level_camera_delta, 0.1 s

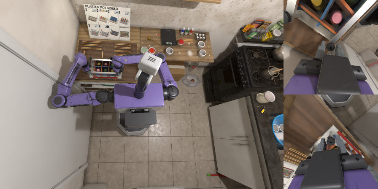R -102 1094 517, 0 100 0, -57 0 -82, 36. L -375 1095 516, 0 100 1, 46 0 -89, 36. Base. Camera 1193, 9 96 27, 100 -10 0

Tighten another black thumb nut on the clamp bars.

R500499500499413499500 L500500500499413499500 B500500500
